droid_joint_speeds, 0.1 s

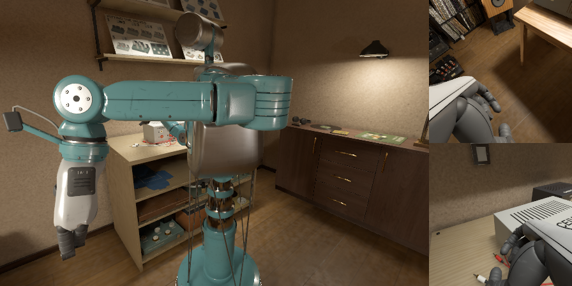R joints 21 0 32 117 153 81 -104, 462 -520 975, 66 -10 -74, -22 -97 -6, 14, tips 17 27 107, 18 67 108, 6 44 74. L joints 100 106 -94 106 -103 84 -56, 336 593 1028, 43 -33 -84, 38 -78 50, 12, tips 17 -28 106, 17 -66 108, 6 -44 74. Torso joints 346. Base. Camera 122 910 1276, -10 -95 -29, -100 10 1

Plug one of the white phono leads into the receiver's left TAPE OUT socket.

[0.23, 0.07, 0.11, -0.65, -0.02, -0.24, 0.30, 0.85, 0.000, 0.000, 0.000, 0.000, 0.000, 0.000, 0.000, 0.000, 0.000, 0.00, 0.00, 0.00, 0.00, 0.00, 0.00, 0.00, 0.87, 0.000, 0.000, 0.000, 0.000, 0.000, 0.000, 0.000, 0.000, 0.000, 0.000, 0.000, 0.000, 0.00]
